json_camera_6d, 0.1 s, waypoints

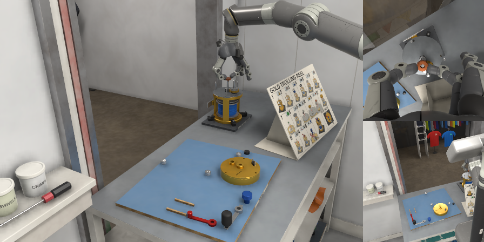R 217 -200 1632, -1 87 50, 89 -22 40, 20, tips 0 -25 158, 30 97 176, 0 19 161, -30 96 176. Base. Camera 1522, -4 -91 -41
{"arm": {"position": [0.217, -0.200, 1.632], "rotation": [-0.453, -0.445, 0.773, 0.892, -0.220, 0.396], "gripper": 0.020, "thumb": [0.000, -0.025, 0.158], "index": [0.030, 0.097, 0.176], "middle": [0.000, 0.019, 0.161], "ring": [-0.030, 0.096, 0.176]}, "base": [0.000, 0.000, 0.000]}

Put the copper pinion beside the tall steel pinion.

{"arm": {"position": [0.218, -0.163, 1.649], "rotation": [-0.440, -0.449, 0.778, 0.898, -0.214, 0.384], "gripper": 0.005, "thumb": [0.000, -0.021, 0.156], "index": [0.030, 0.097, 0.176], "middle": [0.000, 0.011, 0.157], "ring": [-0.030, 0.095, 0.176]}, "base": [0.000, 0.000, 0.000]}
